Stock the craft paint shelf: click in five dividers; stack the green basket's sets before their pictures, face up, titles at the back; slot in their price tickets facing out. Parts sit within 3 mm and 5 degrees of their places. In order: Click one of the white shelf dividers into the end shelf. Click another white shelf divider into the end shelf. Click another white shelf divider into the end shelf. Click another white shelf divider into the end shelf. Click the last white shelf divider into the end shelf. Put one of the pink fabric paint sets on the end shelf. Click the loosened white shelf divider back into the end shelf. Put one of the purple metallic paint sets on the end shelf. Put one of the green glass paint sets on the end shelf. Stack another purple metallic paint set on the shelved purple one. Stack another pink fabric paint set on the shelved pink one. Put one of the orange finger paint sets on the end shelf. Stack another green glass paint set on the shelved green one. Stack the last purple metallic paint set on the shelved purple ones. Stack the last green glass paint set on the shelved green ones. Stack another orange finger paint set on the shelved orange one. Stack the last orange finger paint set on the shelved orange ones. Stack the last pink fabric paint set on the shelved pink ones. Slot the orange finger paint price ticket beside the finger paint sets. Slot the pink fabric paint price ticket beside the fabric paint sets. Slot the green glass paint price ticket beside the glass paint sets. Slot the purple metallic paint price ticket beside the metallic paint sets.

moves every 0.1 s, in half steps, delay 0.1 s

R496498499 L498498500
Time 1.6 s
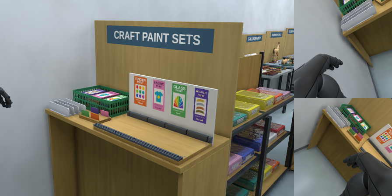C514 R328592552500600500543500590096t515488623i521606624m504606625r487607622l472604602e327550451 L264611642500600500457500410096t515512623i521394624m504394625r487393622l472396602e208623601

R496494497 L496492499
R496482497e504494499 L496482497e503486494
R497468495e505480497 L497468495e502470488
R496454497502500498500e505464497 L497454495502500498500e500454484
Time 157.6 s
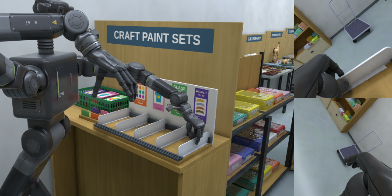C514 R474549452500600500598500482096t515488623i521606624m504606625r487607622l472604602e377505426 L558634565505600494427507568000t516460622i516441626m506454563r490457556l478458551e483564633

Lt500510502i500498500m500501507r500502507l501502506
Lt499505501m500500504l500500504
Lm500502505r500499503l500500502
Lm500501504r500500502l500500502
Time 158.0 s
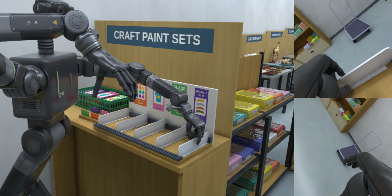C514 R474549452500600500598500482096t515488623i521606624m504606625r487607622l472604602e377505426 L558634565505600494427507568009t515470624i516437626m506456569r490459563l479461556e483563633

L498494502r500500502l501501502
L498488502l501501502
L500478502m500499502l500500502
L500470502r500501501
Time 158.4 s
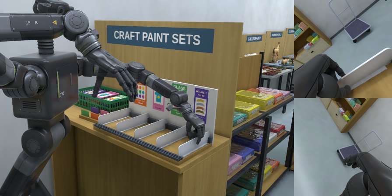C514 R474549452500600500598500482096t515488623i521606624m504606625r487607622l472604602e377505426 L558633565505600494427507568008t515470624i516437626m506457573r490459565l479461559e483563633

L498458502
L498442502
L498436502
L498448502
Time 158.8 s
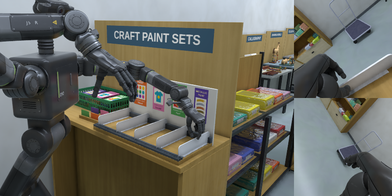C514 R475549452500600500598500482096t515488623i521606624m504606625r487607622l472604602e377505426 L558626565505600494427507568008t515470624i516437626m506456574r490460566l478461560e482559635

L498468500
L498484502
L498494502
hold
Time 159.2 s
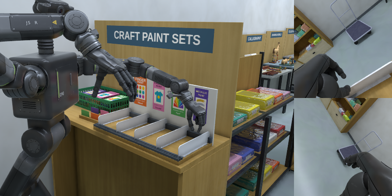C514 R474549452500600500598500482096t515488623i521606624m504606625r487607622l472604602e377505426 L558618565505600494427507568008t515470624i516437626m506456574r490460566l478461560e482556636

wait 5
L498498500t500502501i499496500m500500501
Lt500517503i499479500m499497510r500500504l501500501
Lt499540499i500460496m497473535r498491529l501500516
Lt500555487i502446485m496435538r495455548l497479540
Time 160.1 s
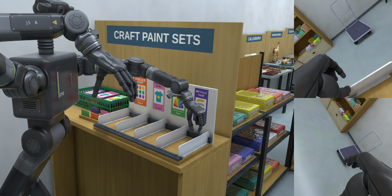C514 R474549452500600500598500482096t515488623i521606624m504606625r487607622l472604602e377505426 L558618564505600494427507568015t515474625i515431626m506456577r490460567l478461560e482556636

Lt500550480i503458484m497421522r494424538l490439539
Li506471485m500442502r496423512l489416508
Lt500513489m502472493r503449491l491436486
Li503494496m501489495r504478490l499473483
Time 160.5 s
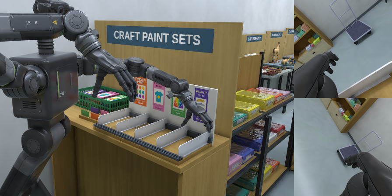C514 R474549452500600500598500482096t515488623i521606624m504606625r487607622l472604602e377505426 L558618564505600494427507568096t514533610i518376611m503381613r484393615l470406605e482556636

Lr503491495l502493492
Lm500497498
Ll500494493e498522502
Le496542501
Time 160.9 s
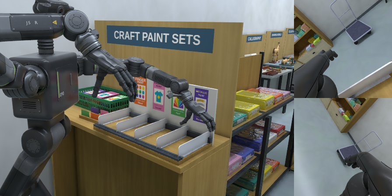C514 R474549452500600500598500482096t515488623i521606624m504606625r487607622l472604602e377505426 L558618564505600494427507568096t515536606i521370607m504370608r488370605l470379588e482556636

Le492552503
Le492552499
Le493552495
Le493550491
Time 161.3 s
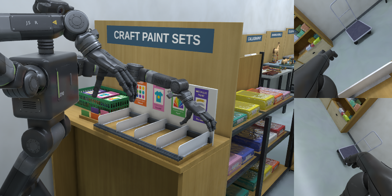C514 R474549452500600500598500482096t515488623i521606624m504606625r487607622l472604602e377505426 L558618564505600494427507568096t515536606i521370607m504370608r488370605l469375583e481565636

Le491550489
Le490550486
Le490550483
Le491550477
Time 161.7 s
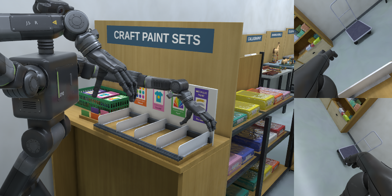C514 R474549452500600500598500482096t515488623i521606624m504606625r487607622l472604602e377505426 L558618564505600494427507568096t515536606i521370607m504370608r488370605l469375583e479575634

Le489550474
Le490548470
Le490544466
Le489542462
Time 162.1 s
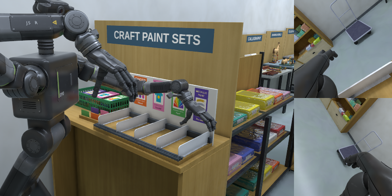C514 R474549452500600500598500482096t515488623i521606624m504606625r487607622l472604602e377506427 L558618565505600494427507568096t515536606i521370607m504370608r488370605l469375583e477585630

Le491538464
hold
hold
hold
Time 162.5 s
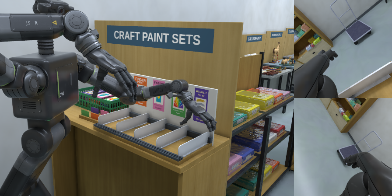C514 R474549452500600500598500482096t515488623i521606624m504606625r487607622l472604602e377506427 L558619564504600494427507568096t515536606i521370607m504370608r488370605l469375583e475592623

hold
L497490504t500499502i500502502m500501502r500501501l501502502
L493480505t500493507i500507507m500507507r500507506l502506507
L478468513500500498500t500488510i500512510m500512510r500512510l502510510
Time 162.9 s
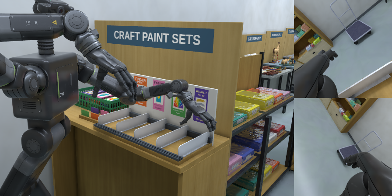C514 R474549452500600500598500482096t515488623i521606624m504606625r487607622l472604602e377506427 L558618565505600494427507568096t515536606i521371607m504370608r488370605l469375584e475592624

L458464527503498496500t500489509i500513510m500513510r500512509l502508509
L429470547503496494500t501491505i500515509m500513508r500512509l501509508
L405478564505494491500t501495503i500507505m500505504r500505503l501509507
L387486573506494489500t500496502i500506503m500505503r500505503l500504504
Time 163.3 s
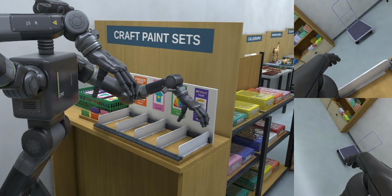C514 R475549452500600500598500482096t515488623i521606624m504606625r487607622l472604602e377506427 L550612569507600496426508567096t515524617i521385619m504384620r488383615l472385594e471593632

L376492578506494489500t500496502m500504502r500504502l500504503
L374494580506494489500t500495503
L376496578505494491500t500498500i500503501e395490603
L385496573505494491500t500488503i500509503m500506501
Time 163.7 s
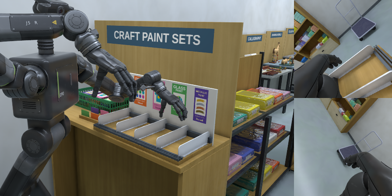C514 R474549452500600500598500482096t515488623i521606624m504606625r487607622l472604602e377506427 L528610584516599500424513564096t515518620i521391622m504390623r488389619l472392599e454597653

L401498563505496493500t500498501i500499500m500499500
L429498545505498495500t500487504i500503501m500502501
L458498527502498498500t500505499i500495498m500497500
L482498512i500497499
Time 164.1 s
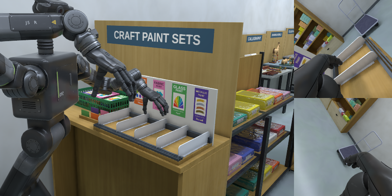C514 R474549452500600500598500482096t515488623i521606624m504606625r487607622l472604602e377506426 L508609597523597504423515562096t515511622i521393623m504391624r488389619l472393600e435590670

hold
Lt500503499
L502500502
hold
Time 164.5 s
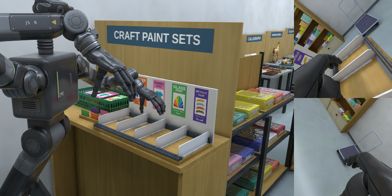C514 R474549452500600500598500482096t515488623i521606624m504606625r487607622l472604602e377506426 L505609598523597504423515561096t515516621i521390622m504390624r488389619l472393600e432588672

hold
B498502501
B491510505
B480520510
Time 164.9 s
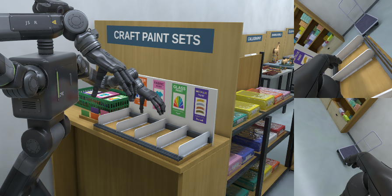C514 R474549452500600500598500482096t515488623i521606624m504606625r487607622l472604602e377506427 L505609599522597504423515561096t515516621i521390622m504390624r488389619l472393600e432588673

B471529516
L490498513 B463536520
B459541522
B456543522
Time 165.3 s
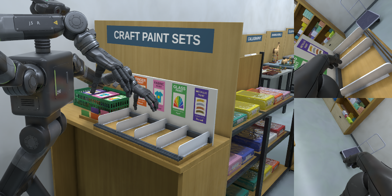C514 R469549469500600500599500487096t515488623i521606624m504606625r487607622l472604602e373505439 L494609616522597505420515558096t515516621i521390622m504390624r488389619l472393600e417588688

B458542522
B463537520
B470530517
B478521512
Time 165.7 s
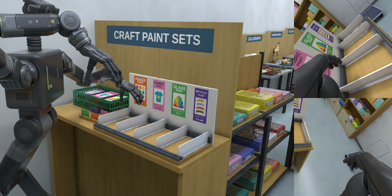C514 R458548496500600500600500493096t515488623i521606624m504606625r487607622l472604602e366506459 L474609644522597506416516553096t515516621i521390622m504390624r488389619l472393600e394588709

L507500491502500500500 B488512507
hold
hold
hold
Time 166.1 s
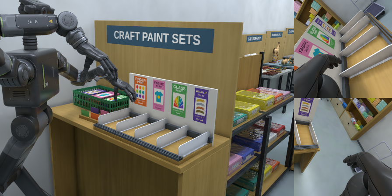C514 R455548504500600500600500495096t515488623i521606624m504606625r487607622l472604602e363506465 L466609653522597507415516551096t515516621i521390622m504390624r488389619l472393600e385589716

L500498502
hold
hold
hold
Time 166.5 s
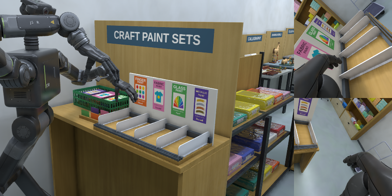C514 R456549503500600500600500495096t515488623i521606624m504606625r487607622l472604602e363506465 L468609652522597507415515551096t515516621i521390622m504390624r488389619l472393600e385588716

hold
hold
L502486498
L500470500
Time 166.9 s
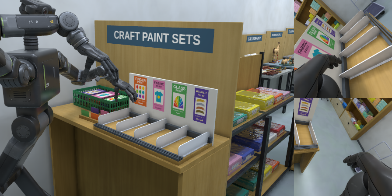C514 R456549503500600500600500495096t515488623i521606624m504606625r487607622l472604602e363506465 L467609652522597507415515551096t515516621i521390622m504390624r488389619l472393600e385588716

L497448506500504500500
L492436515500510500500
L483436534500522502500
L475448549500532502500e447426537
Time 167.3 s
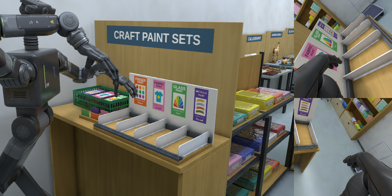C514 R456549503500600500600500495096t515488623i521606624m504606625r487607622l472604602e363506465 L466601653522597507417515553096t515516621i521390622m504390624r488389619l472393600e387583718

L470470558500536502500e439474518
L467490562500538502500e444532496
L464504570500532502500e450560481
L460510585500520502500
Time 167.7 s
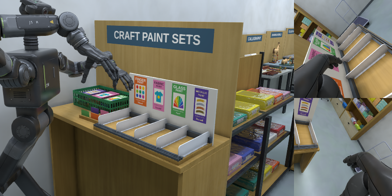C514 R455549503500600500600500495096t515488623i521606624m504606625r487607622l472604602e363506465 L461594664522598502431514571096t515516621i521390622m504390624r488389619l472393600e376578722

L452518600499502504500
L446528612499476504500
L444534615501456504500
L441536619501442504500
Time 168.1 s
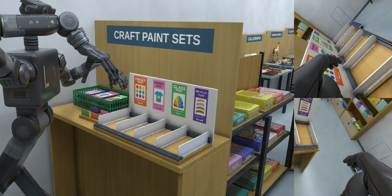C514 R456549503500600500600500495096t515488623i521606624m504606625r487607622l472604602e363506465 L452597683521598500433515573096t515516621i521390622m504390624r488389619l472393600e363592716

L441536619499438504500
L443536621499438504500
L445536622499444506500
L449532624499458508500
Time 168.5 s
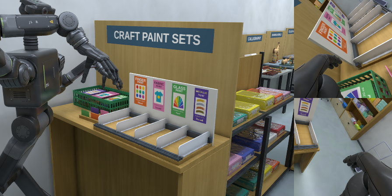C514 R455549503500600500600500495096t515488623i521606624m504606625r487607622l472604602e363506465 L440604707518598507410514542096t515516621i521390622m504390624r488389619l472393600e348602705

L451528624498476512500
L455524625500496514500
L460520618500510516500
L468522599500514514500
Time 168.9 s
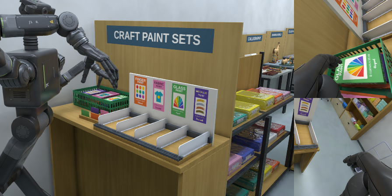C514 R455549503500600500600500495096t515488623i521606624m504606625r487607622l472604602e363506465 L429610731510599508403508524096t515516621i521390622m504390624r488389619l472393600e343601704

L476522571500512512500
L486520541501508508500
L494512517
L499506504502502502500
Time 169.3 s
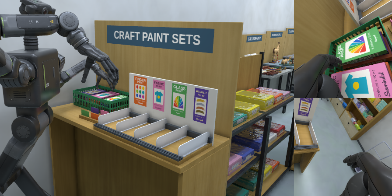C514 R455549504500600500600500495096t515488623i521606624m504606625r487607622l472604602e363506465 L423614747503600507405501533096t515516621i521390622m504390624r488389619l472393600e346595710

hold
hold
hold
hold
L504498499
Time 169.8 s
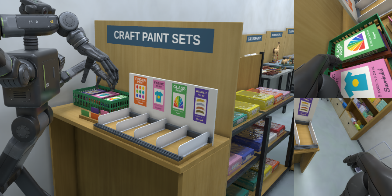C514 R455549504500600500600500495096t515488623i521606624m504606625r487607622l472604602e363506465 L423615748502600508406500533096t515516621i521390622m504390624r488389619l472393600e346595710

L506498497
hold
L505498497
hold
hold
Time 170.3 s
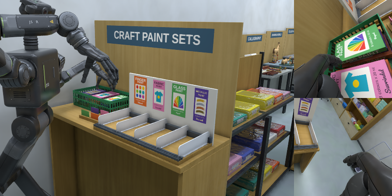C514 R455549504500600500600500495096t515488623i521606624m504606625r487607622l472604602e363506465 L423615748502600508406500533096t515516621i521390622m504390624r488389619l472393600e346595710

hold
L502500498500508498500
L501500496502516498500
L501502496505526497500
L501504496505532497500
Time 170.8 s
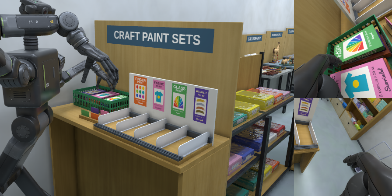C514 R455549504500600500600500495096t515488623i521606624m504606625r487607622l472604602e363506465 L423615747504600508408500540096t515516621i521390622m504390624r488389619l472393600e347595710

L499506496505538497500
L499506496505538497500
L501516496505530497500
L503528496504522499500
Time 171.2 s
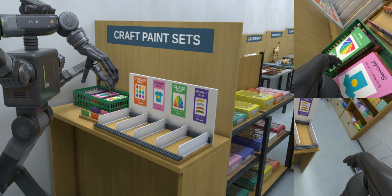C514 R455549504500600500600500495096t515488623i521606624m504606625r487607622l472604602e363506465 L423617747509599510421501562096t515516621i521390622m504390624r488389619l472393600e348593712

L500536498502512500500
L500536498
L500532498500500500500
L502528498
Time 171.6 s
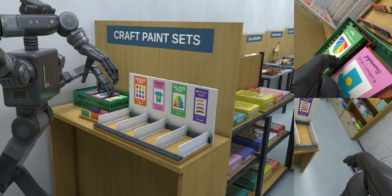C514 R455549504500600500600500495096t515488623i521606624m504606625r487607622l472604602e363506465 L423624747510599510426501567096t515516621i521390622m504390624r488389619l472393600e349594711

L502520498
L502514498
L502506498
hold
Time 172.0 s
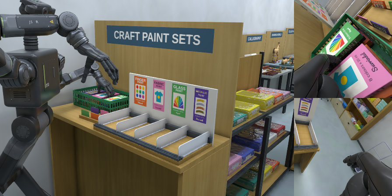C514 R455549504500600500600500495096t515488623i521606624m504606625r487607622l472604602e363506465 L423628747510599511426500567096t515516621i521390622m504390624r488389619l472393600e349596710

hold
hold
L500498502t500495503i500506503m500506502r500505502l500505503
L497500504t500490503i500511503m500512501r500510502l500509505
L497498504t500489503i500512503r500511502l500508505
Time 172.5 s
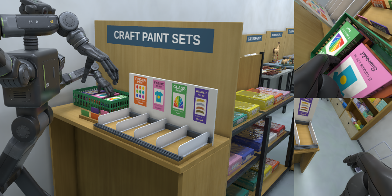C514 R455549504500600500600500495096t515488623i521606624m504606625r487607622l472604602e363506465 L423628747510599511426501567096t515514622i521392623m504393625r488392620l472395601e349596710

Lt500497501i500501501m500498500r500503501l500501501
Lt500491502i500501501m500496500
Lt500483503i500505502m500498501
Li500510503m500502500r500502500
